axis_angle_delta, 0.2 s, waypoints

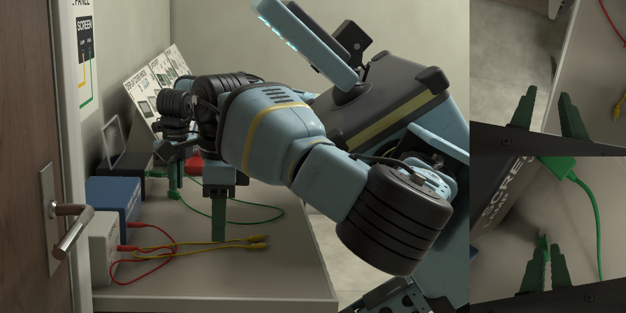R 538 -161 839, 0 -1 -100, -60 -80 0, 10. L 422 321 945, 0 0 -100, -1 -100 0, 31. Base. Camera 414 1058 1289, -2 -96 -29, -100 1 2

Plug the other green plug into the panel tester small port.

right position: 0.0 0.0 -0.6; gripper: 1.0
left position: 0.0 0.0 0.0
base: 0.0 0.0 0.0
